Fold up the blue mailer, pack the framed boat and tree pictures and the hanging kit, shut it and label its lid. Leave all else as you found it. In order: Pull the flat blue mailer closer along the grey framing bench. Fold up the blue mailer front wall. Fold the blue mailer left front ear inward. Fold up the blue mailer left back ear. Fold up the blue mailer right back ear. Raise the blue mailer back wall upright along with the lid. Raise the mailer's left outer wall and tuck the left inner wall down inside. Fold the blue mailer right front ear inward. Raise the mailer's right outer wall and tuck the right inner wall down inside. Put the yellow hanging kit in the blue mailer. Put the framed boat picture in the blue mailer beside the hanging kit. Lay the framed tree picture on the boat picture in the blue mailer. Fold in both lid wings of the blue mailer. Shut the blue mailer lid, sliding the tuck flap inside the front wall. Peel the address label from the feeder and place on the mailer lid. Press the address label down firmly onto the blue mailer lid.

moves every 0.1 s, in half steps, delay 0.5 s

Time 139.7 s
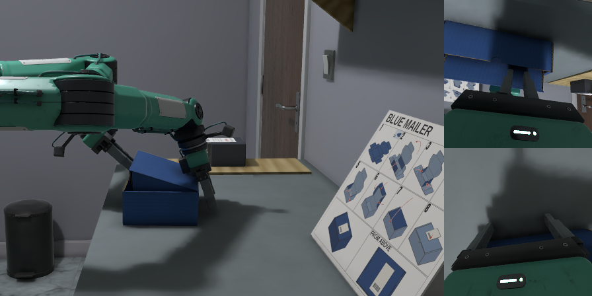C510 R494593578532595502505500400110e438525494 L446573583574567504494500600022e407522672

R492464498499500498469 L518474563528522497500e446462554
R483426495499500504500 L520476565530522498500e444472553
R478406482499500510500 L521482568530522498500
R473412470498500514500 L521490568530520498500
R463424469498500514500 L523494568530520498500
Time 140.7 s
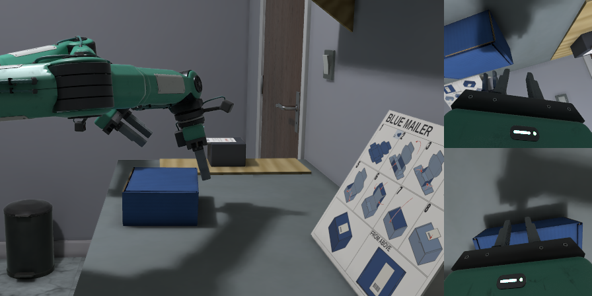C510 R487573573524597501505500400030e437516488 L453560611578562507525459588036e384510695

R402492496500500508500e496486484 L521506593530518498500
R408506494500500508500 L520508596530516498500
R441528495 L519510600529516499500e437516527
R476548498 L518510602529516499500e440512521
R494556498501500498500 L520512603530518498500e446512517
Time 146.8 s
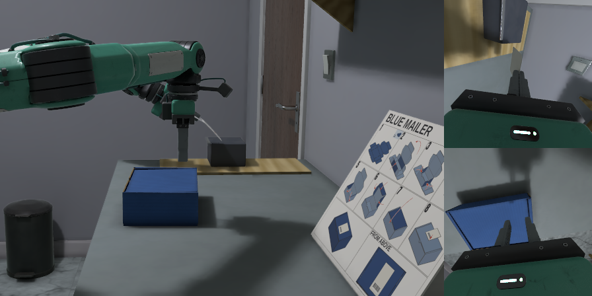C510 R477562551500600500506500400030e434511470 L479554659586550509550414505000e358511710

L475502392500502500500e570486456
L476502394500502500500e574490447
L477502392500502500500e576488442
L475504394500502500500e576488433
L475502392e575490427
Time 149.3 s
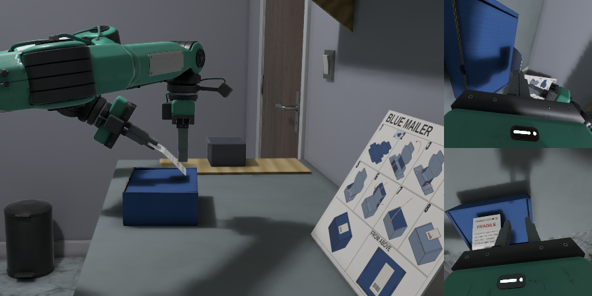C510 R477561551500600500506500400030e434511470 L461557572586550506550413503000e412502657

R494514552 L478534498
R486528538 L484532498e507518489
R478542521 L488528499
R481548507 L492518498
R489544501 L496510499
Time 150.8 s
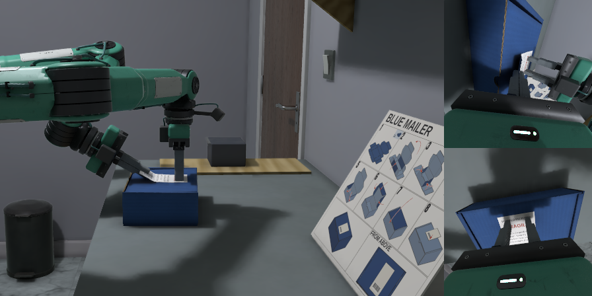C510 R474577572500600501506501400030e437519487 L456574572587550507549413504000e416513654

L498498499
L490494497
L480486497
L469482498
R499512498 L462478504499500502500
R499498498 L460468535499500512500e476472545
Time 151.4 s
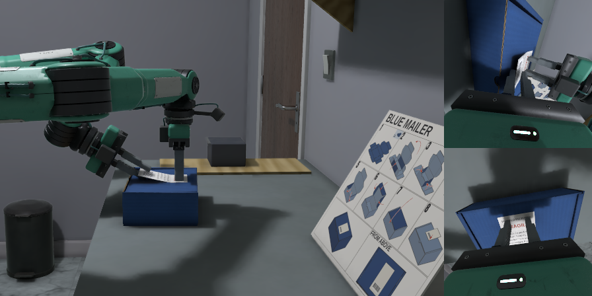C510 R474577572500600501506501400030e437519487 L456574572587549507549413503012e416513654

R494482498 L463458569498500522500e448454586
R466472497 L472456590499500527500
R439476496 L481460594499502527500
R452502495 L493466595499500527500
R480524497 L503470598499500527500
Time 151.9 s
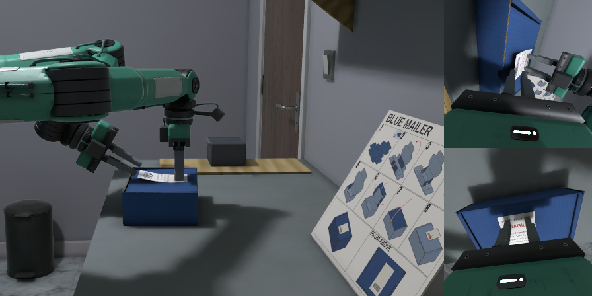C510 R474577572500600501506501400030e437519488 L448570573586551506551414504012e413509658

R496532499 L507474599497500528500e405494584
R498526499 L504476592497500526500e414494568
L500482554500500515500
R496512499 L502494517
R499496498 L502500499
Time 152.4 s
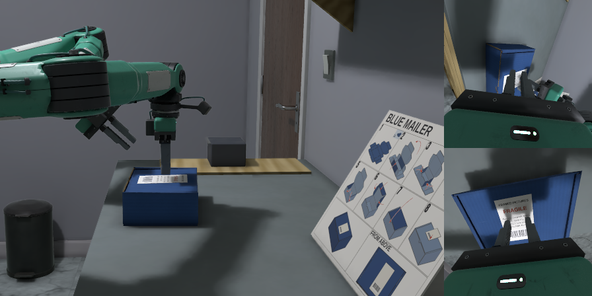C510 R465575572500600500506500400030e437518484 L444560598570571505571430504012e390502688

R492480498
R464466497 L497498497500500500500
R435468495
R450498495
R480530497
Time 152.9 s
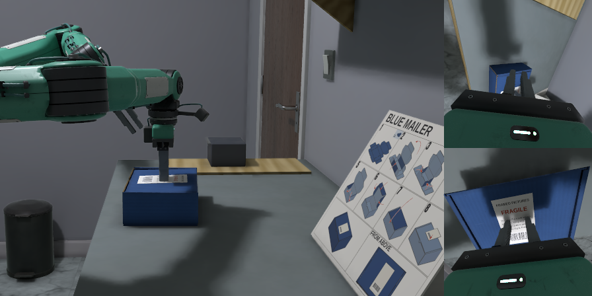C510 R465578572500600500506500400030e437519484 L445556614559581504581441505012e378501697

R497538497500500500500 L502500499
R499528498
hold
R497510497
R497488497
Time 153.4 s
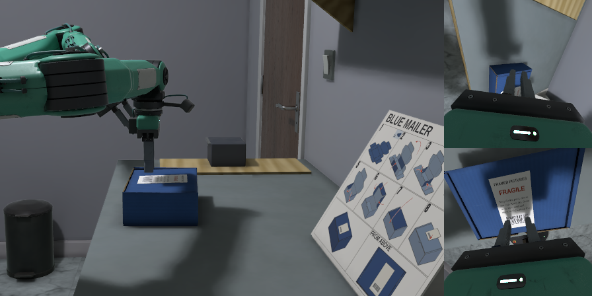C510 R455574571500600500506500400030e436517481 L444555614559581504581441505012e378501697

R497468497
R499468498
hold
hold
hold
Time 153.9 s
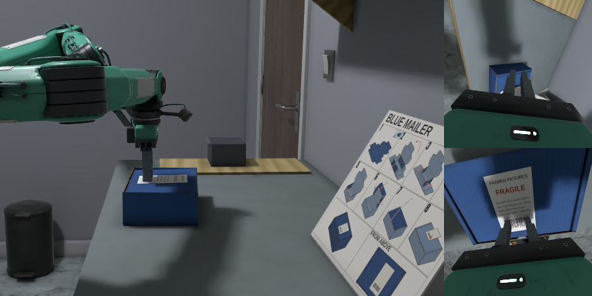C510 R455578571501600500506500400030e436518481 L445556614559581504581441505012e378501697

hold
hold
R499468471500500500540 L496498499500500500540
R501440440500500500540e487466447 L496498499500500500540
R503440420500500500540 L497498495500500500540
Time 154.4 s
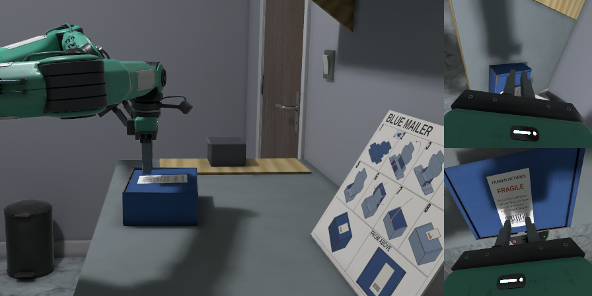C510 R455573571500600500506500400030e436516481 L445556614559581504581441505012e378501697

R501458411500500500540 L499498496500500500540
R502468407500500500534 L501498498500500500540
R504470408 L498498499500500500526
R504468408
R502470416
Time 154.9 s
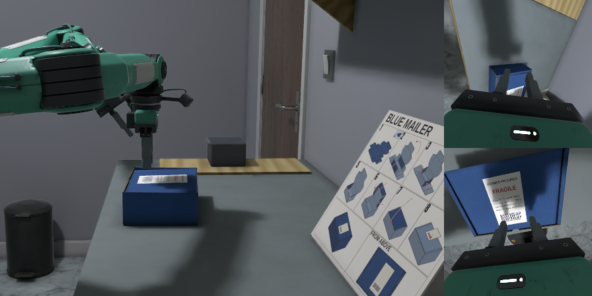C510 R456565563500600500506500400069e434511471 L445556614559581504581441505056e378501697

R499482448
R498494483
hold
hold
hold
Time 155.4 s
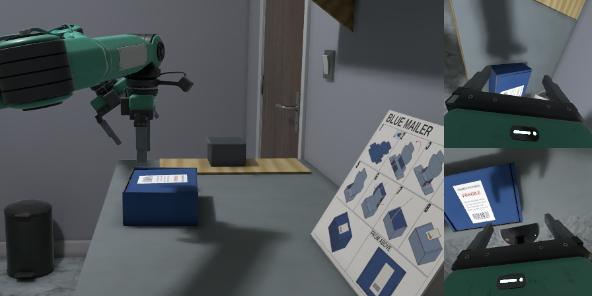C510 R457556538501600500506500400110e426509449 L445556614559581503581441505110e378501697

hold
hold
hold
hold
hold
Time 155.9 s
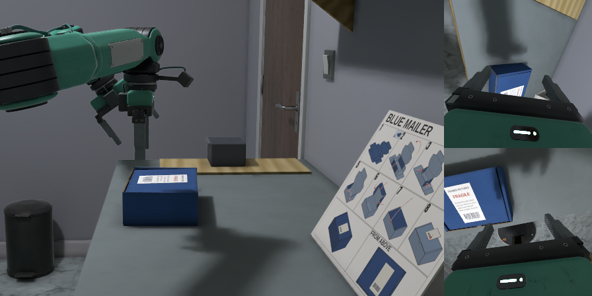C510 R457555534500600500506500400110e425509448 L445556614559581503581441505110e378501697

hold
hold
hold
hold
hold
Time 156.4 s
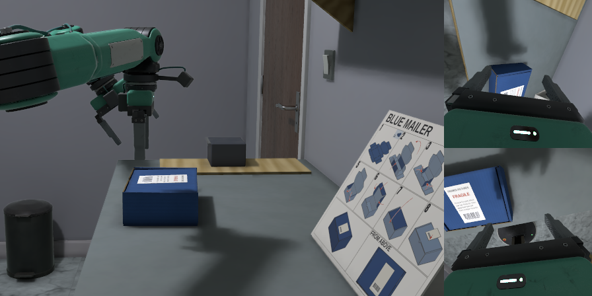C510 R457555534500600500506500400110e425509448 L445556614559581504581441505110e378501697

hold
hold
hold
